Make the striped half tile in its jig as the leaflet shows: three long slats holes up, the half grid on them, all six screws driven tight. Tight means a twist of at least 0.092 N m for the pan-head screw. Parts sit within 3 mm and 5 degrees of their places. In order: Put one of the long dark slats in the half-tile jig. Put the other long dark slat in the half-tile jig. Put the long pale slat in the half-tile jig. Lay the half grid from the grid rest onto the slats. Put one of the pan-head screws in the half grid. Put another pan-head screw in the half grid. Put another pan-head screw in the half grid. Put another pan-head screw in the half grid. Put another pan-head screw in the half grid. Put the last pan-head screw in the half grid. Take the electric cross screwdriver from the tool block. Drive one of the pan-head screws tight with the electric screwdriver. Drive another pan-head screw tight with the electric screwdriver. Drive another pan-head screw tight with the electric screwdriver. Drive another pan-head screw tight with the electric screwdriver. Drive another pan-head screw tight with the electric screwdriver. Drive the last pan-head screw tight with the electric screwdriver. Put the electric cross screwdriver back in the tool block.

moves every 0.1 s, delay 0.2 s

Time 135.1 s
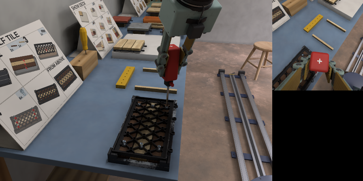C530 R525578421488590541595499530041e563387391

hold
hold
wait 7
R501503501
R501500501499502499500
R500499501499496499500
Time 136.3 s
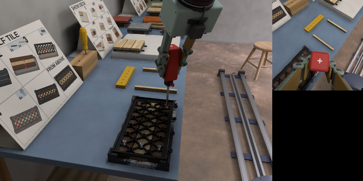C530 R525578421487590541595499531041e563387391

R500497500499491500500
R501487498500493500500
R499477492500498500500
R496480477500502499500
R491491462500503499500
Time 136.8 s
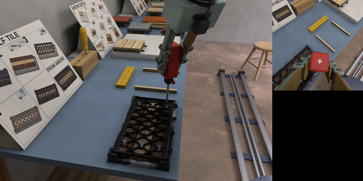C530 R525574421483591539591500541041e566384392

R488499453501503499500
R489502452501503500500
R489503452499503500500
R489502453498503501500
R490502453498503501500
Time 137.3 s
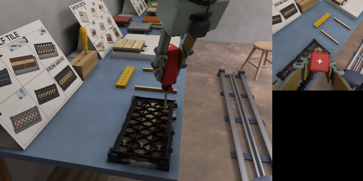C530 R520571399487590541594498535041e570383378

R490503455499503500500
R491502462499502500500
R493501471
R495501484498501501500
R497500494
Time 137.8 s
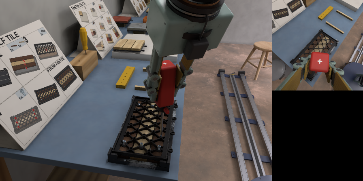C530 R514572375489590542596498529041e569389362

R499499499
hold
hold
hold
R499501498
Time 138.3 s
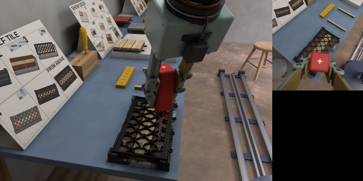C530 R513573372489591540596499529041e570390360

R499503496499500500500
R499505497
R500505499
R500505500
R501505501
R500505500
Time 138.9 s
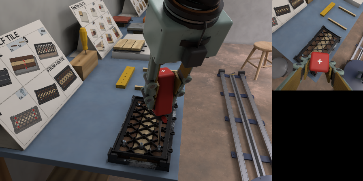C530 R513575371489591540596499528041e568391359

R500506500
hold
R500507500
hold
hold
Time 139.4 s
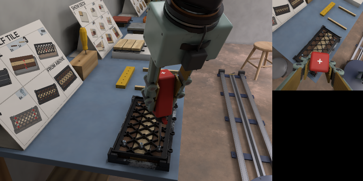C530 R513576371489591540596499528041e567392359

R499507500
hold
R500507500
R500507500499500500500
hold
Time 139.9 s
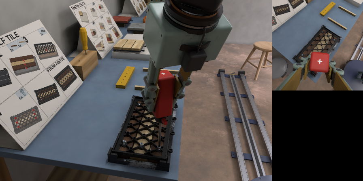C530 R513576371489591540596499528041e567392359

hold
R500506501
R500506501
R500506500
hold
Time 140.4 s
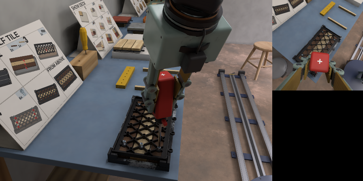C530 R513577371489591540596499528041e567393359

R500506500
hold
hold
R500505500
R500505500
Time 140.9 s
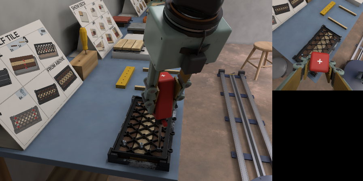C530 R513577371489591540596499528041e566393358

R500505500
R500505500
R500506500
hold
hold
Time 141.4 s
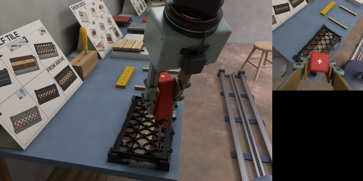C530 R513578371489591540596499529041e566393358

hold
hold
hold
hold
hold
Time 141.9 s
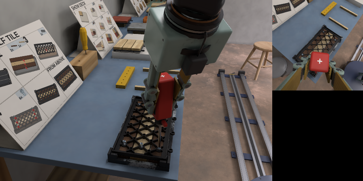C530 R513578371488591540595499531041e566393358

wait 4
R500503500
R500500500499501500500
R501500500499496500500
R501498500499490500500
R500491500499492500500
R496483501500498500500
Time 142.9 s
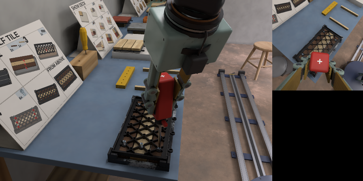C530 R513578371487591539594499533041e567393359

R485485505500505499500
R474493508500508499500
R474499508500507499500
R481499505501505501500
R488499503501503502500
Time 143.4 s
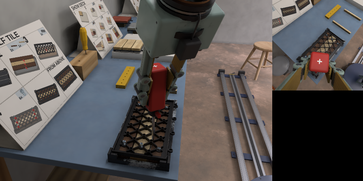C530 R507573373488592538594499534041e567390363

R494500502
hold
hold
R500499499500500501500
hold
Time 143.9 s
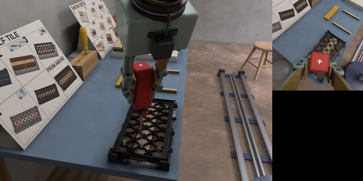C530 R501573375490591540596498528041e564393364

hold
R501502499
R501504498499501500500
R501505498
R501505499
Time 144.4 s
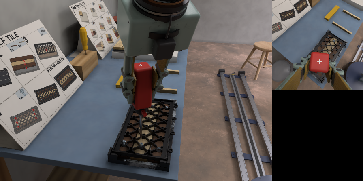C530 R501573375489591540596499528041e564393364

R500506499
R500505500
R500505500
R500507500
R500508500
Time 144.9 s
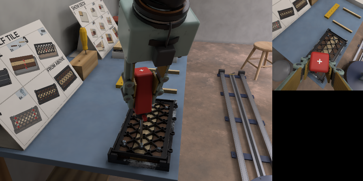C530 R501576374489591539596499528041e563395363

hold
hold
R500508500499500499500
hold
hold
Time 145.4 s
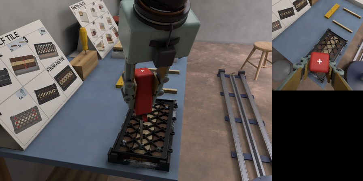C530 R501576374489591539596500528041e562395363

R501508500
hold
hold
R500507501
R500507501
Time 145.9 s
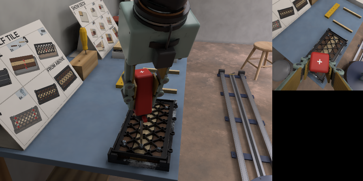C530 R502576374489591539596499528041e562395363

hold
R500507500
hold
hold
R501506501
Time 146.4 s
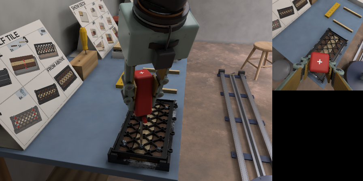C530 R501577374490591539596499528041e562396363

R501506501
R500506500
R500506500
hold
hold
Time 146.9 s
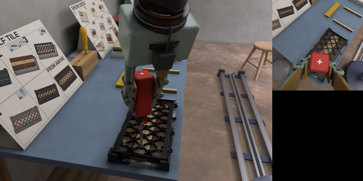C530 R501578374490591539596499528041e561396363

R500506500
hold
hold
hold
hold
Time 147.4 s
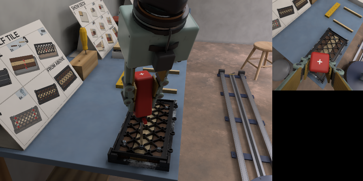C530 R501578374489591539596499528041e561396363

hold
hold
hold
hold
hold
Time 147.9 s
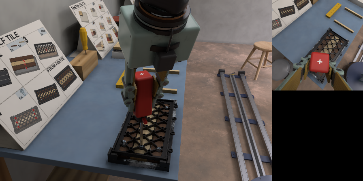C530 R501578374489591539595499530041e561396362

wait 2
R501503500
R500501500499501500500
R500500500499496500500
R500499501499491500500
R500491500499492500500
R496483501500498500500
R485485504500505499500
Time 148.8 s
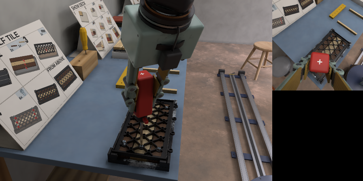C530 R502578374485592537592500538041e562395363

R474493508500508499500
R473499508501507499500
R480499506501505501500
R488499503501503503500
R495500502
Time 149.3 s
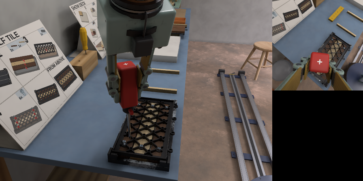C530 R492573377491592538596497529041e560395367

R499499501500500501500
hold
hold
hold
R500501498
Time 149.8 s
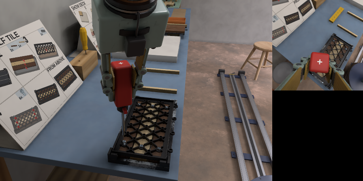C530 R490573378490592539596499528041e559396368

R500504496
R500505497
R500505499
R501505500499499500500
R501505500
R500505500
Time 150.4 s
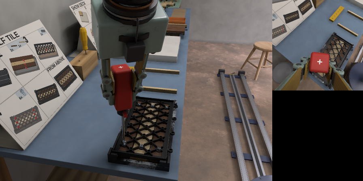C530 R489575377490592539596499527041e558398367

R500507500
R500508500
hold
hold
R500508500
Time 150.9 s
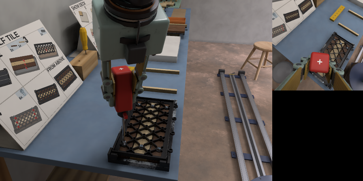C530 R490576377489592538596499528041e557398366

hold
R500508500
hold
hold
hold
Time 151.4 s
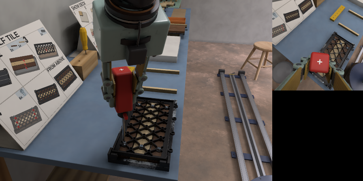C530 R490576377489592539596499528041e557399366

R500507500
R500507500
R500507500
hold
R500507501
